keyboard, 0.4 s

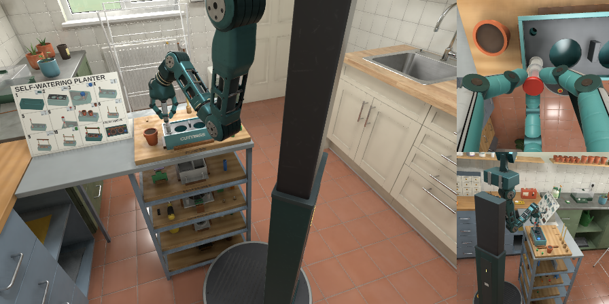R -268 499 897, -9 99 6, 96 10 -27, 17, tips 0 -16 151, 15 9 152, -15 9 152. Base. Camera 661, -3 61 79, 100 4 0

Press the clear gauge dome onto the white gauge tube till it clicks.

> f9 x15
